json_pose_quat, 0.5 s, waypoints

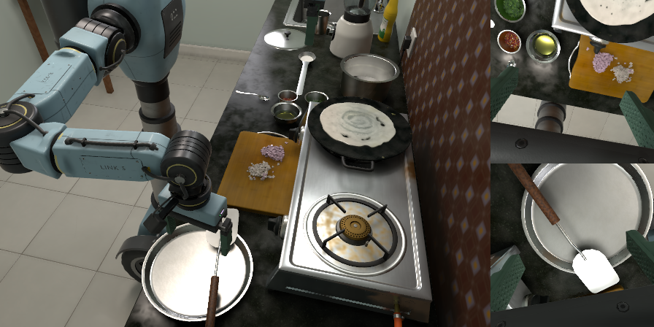R 345 -558 170, -1 -1 -100, -98 19 1, 110. L 487 -7 359, 0 0 -100, 0 -100 0, 110. Camera 529 -942 774, -16 70 -70, 97 23 0
{"right": {"position": [0.345, -0.558, 0.170], "rotation": [0.004, 0.637, -0.771, 0.000], "gripper": 0.110}, "left": {"position": [0.487, -0.007, 0.359], "rotation": [0.000, 1.000, 0.000, 0.000], "gripper": 0.110}}

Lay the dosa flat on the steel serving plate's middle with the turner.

{"right": {"position": [0.379, -0.583, 0.134], "rotation": [0.003, 0.765, -0.644, 0.004]}, "left": {"position": [0.487, -0.006, 0.358]}}
